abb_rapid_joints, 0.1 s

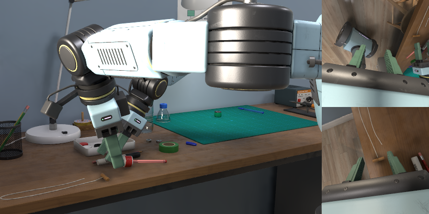R joints 91 10 -110 77 75 -41 -142, 578 52 69, 43 37 -82, 64 -77 -1, 57. L joints 97 55 -99 89 -66 81 -118, 472 276 148, -10 -34 -93, 52 -82 24, 48. Torso joints 188. Camera 209 965 382, 24 -95 -20, -97 -25 1
T_ROB_R: MoveAbsJ [91.2,10.5,-110.0,76.7,74.8,-40.5,-142.2], vmax, fine, tool0;
T_ROB_R: g_MoveTo 56.9;
T_ROB_L: MoveAbsJ [97.1,54.9,-99.3,88.9,-65.8,80.8,-118.4], vmax, fine, tool0;
T_ROB_L: g_MoveTo 47.7;
Set_torso [188.3];

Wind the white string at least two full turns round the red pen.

T_ROB_R: MoveAbsJ [91.2,10.7,-110.0,77.0,74.3,-40.5,-141.7], vmax, fine, tool0;
